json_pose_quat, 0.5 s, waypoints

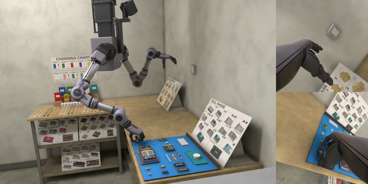R 285 -403 17, 0 0 -100, 98 18 0, 5, tips 15 32 109, 22 60 110, 5 44 74, -11 40 66, -27 38 59. L 480 345 444, 35 24 -91, -93 1 -35, 96, tips 15 12 123, 26 -105 124, 5 -106 125, -16 -106 122, -40 -102 103. Base. Camera 554 -1721 665, -18 96 -22, 98 17 -5
{"right": {"position": [0.285, -0.403, 0.017], "rotation": [0.001, -0.639, -0.769, -0.001], "gripper": 0.005, "thumb": [0.015, 0.032, 0.109], "index": [0.022, 0.060, 0.110], "middle": [0.005, 0.044, 0.074], "ring": [-0.011, 0.040, 0.066], "little": [-0.027, 0.038, 0.059]}, "left": {"position": [0.480, 0.345, 0.444], "rotation": [0.212, -0.701, 0.679, -0.042], "gripper": 0.096, "thumb": [0.015, 0.012, 0.123], "index": [0.026, -0.105, 0.124], "middle": [0.005, -0.106, 0.125], "ring": [-0.016, -0.106, 0.122], "little": [-0.040, -0.102, 0.103]}, "base": [0.000, 0.000, 0.000]}

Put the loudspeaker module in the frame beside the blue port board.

{"right": {"position": [0.286, -0.408, 0.028], "gripper": 0.000, "thumb": [0.016, 0.034, 0.108], "index": [0.022, 0.057, 0.109], "middle": [0.005, 0.044, 0.069], "ring": [-0.011, 0.040, 0.062], "little": [-0.027, 0.038, 0.056]}}
